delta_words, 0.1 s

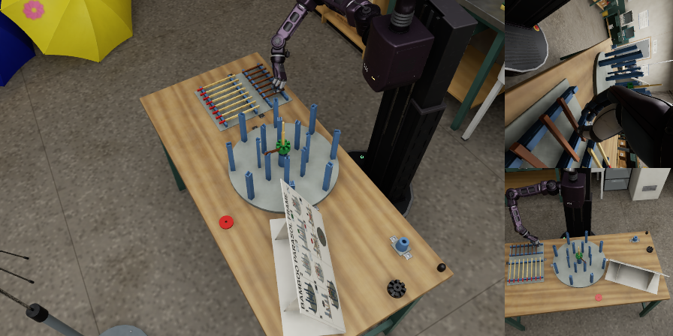R 30 1270 1355, -44 86 -24, 48 0 -88, 15, tips 13 25 105, 20 53 106, 5 53 106, -8 34 55, -18 33 50. Base. Camera 1310, -5 81 59, 100 6 0

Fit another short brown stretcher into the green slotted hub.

R left 2 down 18 away 1 tipaway 0 open 1t500500500i500500500m500500500l500500500 B500500500
